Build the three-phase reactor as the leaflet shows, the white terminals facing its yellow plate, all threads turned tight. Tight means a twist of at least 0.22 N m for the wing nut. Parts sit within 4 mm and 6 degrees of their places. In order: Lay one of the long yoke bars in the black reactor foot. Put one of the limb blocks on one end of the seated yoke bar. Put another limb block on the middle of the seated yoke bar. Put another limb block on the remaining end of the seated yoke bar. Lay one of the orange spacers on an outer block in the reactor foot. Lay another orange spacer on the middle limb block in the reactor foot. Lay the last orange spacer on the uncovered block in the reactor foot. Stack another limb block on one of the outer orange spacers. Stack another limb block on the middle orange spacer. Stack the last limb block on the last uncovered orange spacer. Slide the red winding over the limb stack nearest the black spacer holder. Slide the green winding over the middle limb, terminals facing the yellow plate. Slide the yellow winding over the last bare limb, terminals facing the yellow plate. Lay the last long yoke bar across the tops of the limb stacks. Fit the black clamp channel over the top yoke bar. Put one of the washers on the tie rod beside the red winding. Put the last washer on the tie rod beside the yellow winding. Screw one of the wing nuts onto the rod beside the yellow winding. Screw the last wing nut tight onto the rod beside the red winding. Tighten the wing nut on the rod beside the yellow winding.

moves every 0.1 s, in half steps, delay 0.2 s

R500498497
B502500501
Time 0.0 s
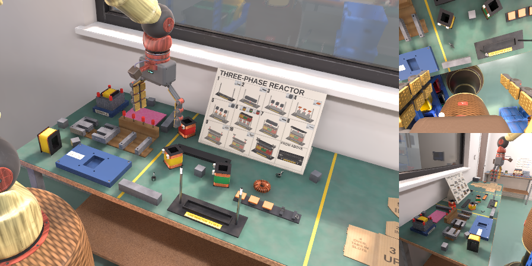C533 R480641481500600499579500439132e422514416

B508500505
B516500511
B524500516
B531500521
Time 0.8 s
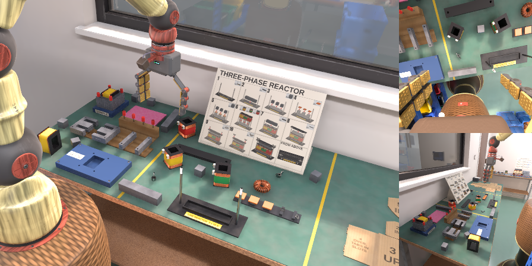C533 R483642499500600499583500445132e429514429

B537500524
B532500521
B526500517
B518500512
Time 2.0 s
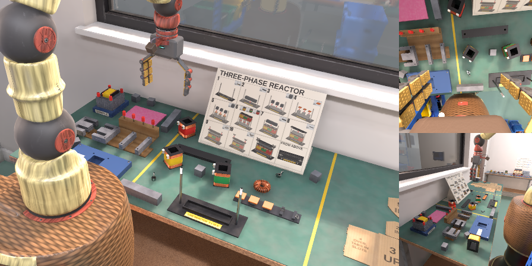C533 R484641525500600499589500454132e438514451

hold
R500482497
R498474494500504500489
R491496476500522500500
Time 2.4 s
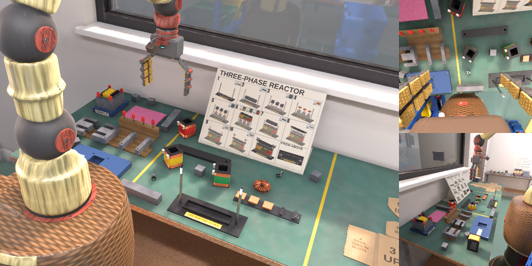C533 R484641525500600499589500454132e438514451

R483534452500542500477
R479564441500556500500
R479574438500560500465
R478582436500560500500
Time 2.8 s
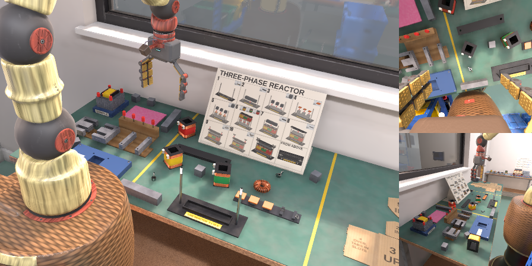C533 R481644519500600499577499436131e436513448

R476580437502560499463
R475580436502560499500
R475580436500560500468
R476580435500560500500
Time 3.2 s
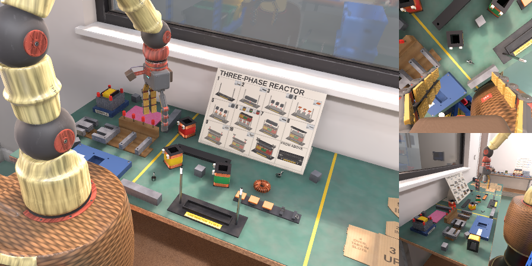C533 R476661507500600499542499409100e437515447

R478580436502562499475
R476580437502562499500
R475580436501560502482
R476578437501558502500
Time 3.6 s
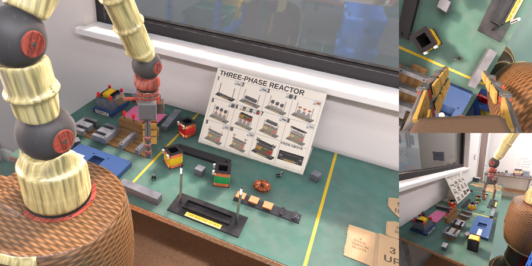C533 R471679494500600500499500400063e440519450

R480572442500554500490
R485556461500536500500
R491536479502518499500
R498516491
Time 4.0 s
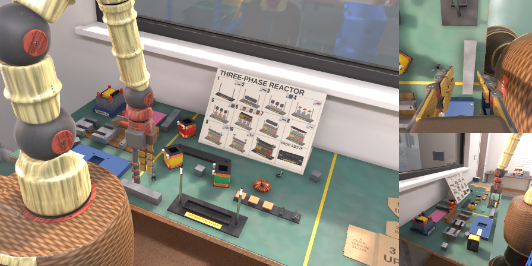C533 R466695482500600500459500409048e447525457

R499504496500502500500
hold
hold
hold
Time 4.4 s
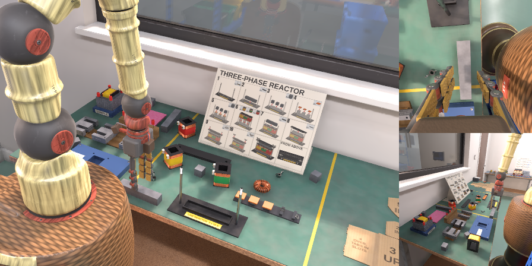C533 R466699480500600500455500411048e450528460

hold
R500496497
hold
R500496497
R500496497
hold
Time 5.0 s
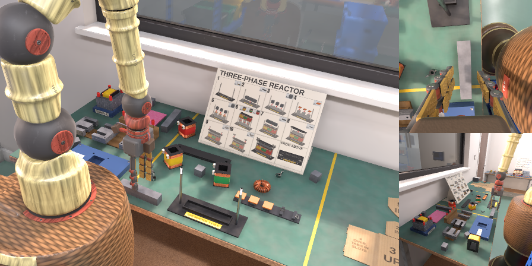C533 R466698480500600500455500411048e449528460

hold
R499506498
R497518500500500500497
R496532501
R497540502500500500488
R496538498
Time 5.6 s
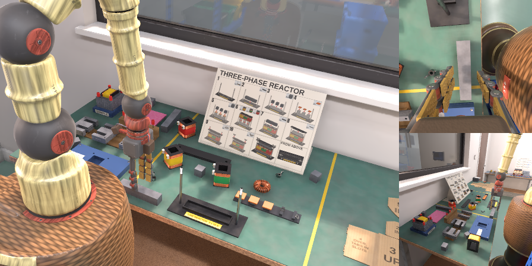C533 R465700480500600500455500411048e451530461

R499524498
R499510496
Re498506497
hold
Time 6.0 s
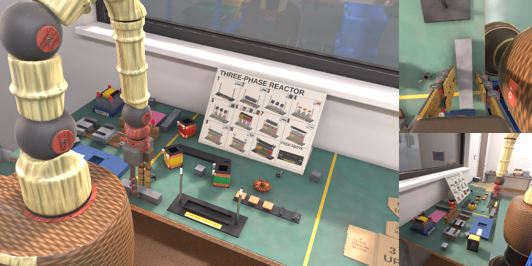C533 R465708481500600500455499411037e455536468

R499498498500500500464
hold
R502498499
hold
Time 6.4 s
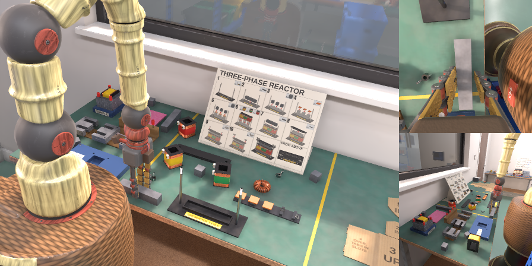C533 R465708481500600500455500411036e454536467

hold
hold
hold
hold
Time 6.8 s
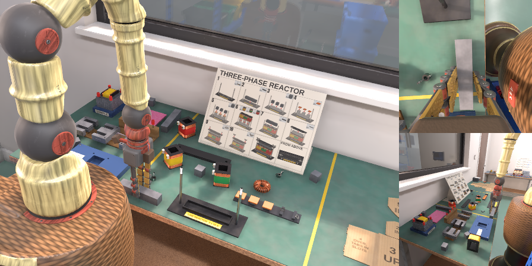C533 R465708481500600500455500411030e454536467

hold
hold
hold
hold
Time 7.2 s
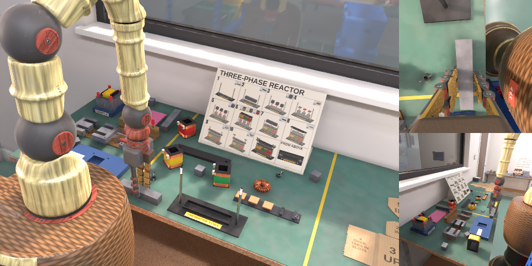C533 R465708481500600500455500411030e454536467

R499482498
R499462498
R501428502
R502396499
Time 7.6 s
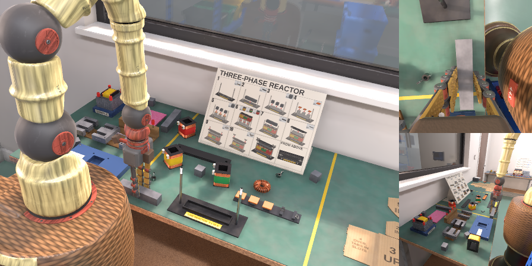C533 R465708481500600500455499411029e454536467

R502380499
R502380499
R510384497500498500500
R523388494
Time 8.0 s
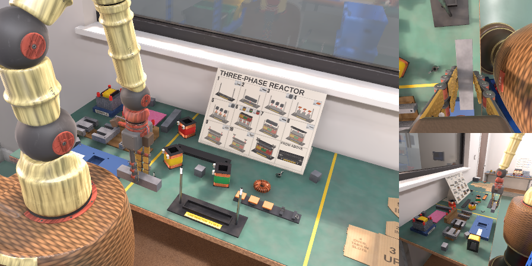C533 R465690481500600500455500411029e443523452

R549402484
R573420476
R593446470
R606466467
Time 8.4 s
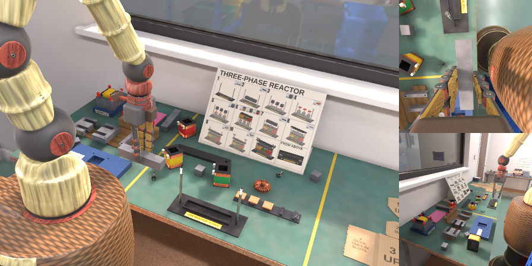C533 R469669479500600500456500410029e430515434

R608480463500498497500
R608482463499498496500
R607484461
R606488463
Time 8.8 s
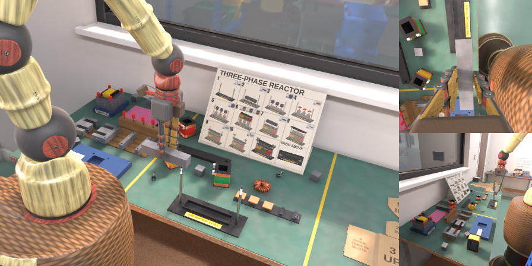C533 R489662473499600501456500410029e434514433

R602508465
R592534468499498498500
R565564476
R539586487
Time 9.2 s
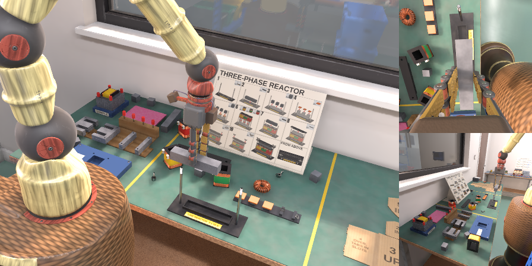C533 R511663465499600500457500410029e446516436

R515598493
R503598498
R497596500
R497588500
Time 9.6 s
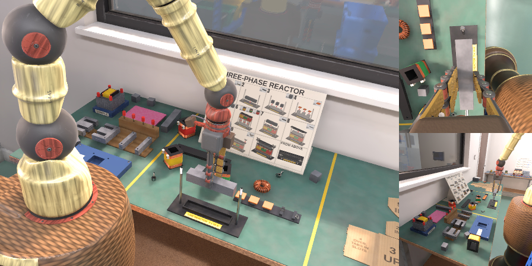C533 R521681462499600500457499410029e466525442

R499564498
R500536500
R500510500
hold
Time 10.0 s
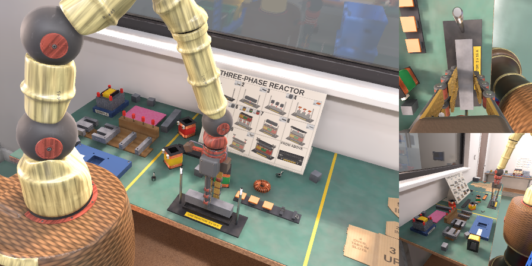C533 R520701462499600499457499410029e479536447

hold
hold
hold
hold
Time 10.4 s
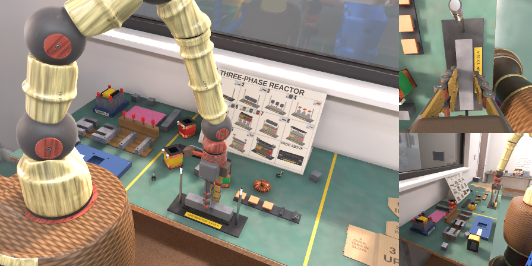C533 R520703462500600500457500410029e481538448

hold
R496490501
hold
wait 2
R496494501
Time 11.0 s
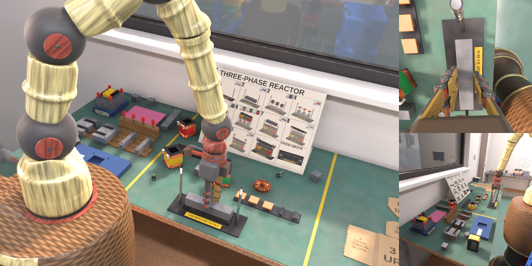C533 R520703462500600500457500410029e481538448

R493498501
hold
hold
R500494500
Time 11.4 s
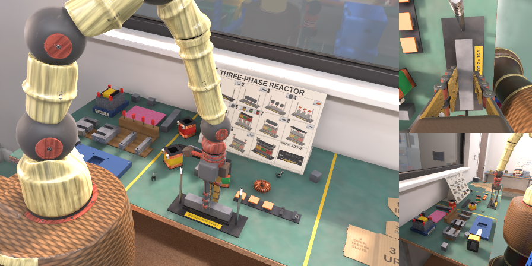C533 R520704462500600500457500409029e481538448

R499496498
R497498500
R497498500
hold
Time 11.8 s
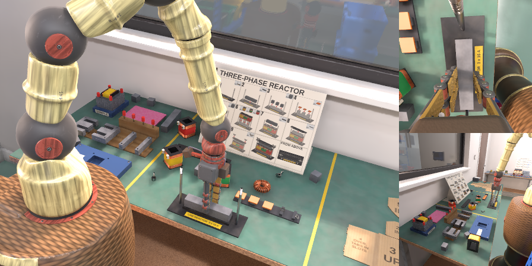C533 R520705462500600500457500410029e482539448

hold
hold
R497494500
hold
R497494502
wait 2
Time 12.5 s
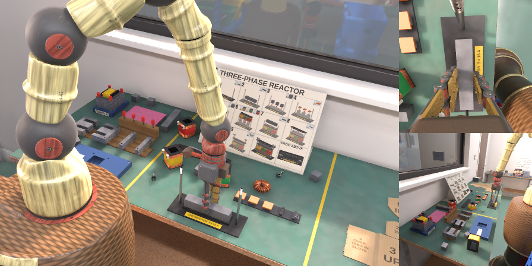C533 R520705462499600500457499410029e482539448

R497492500
R498492497
hold
hold
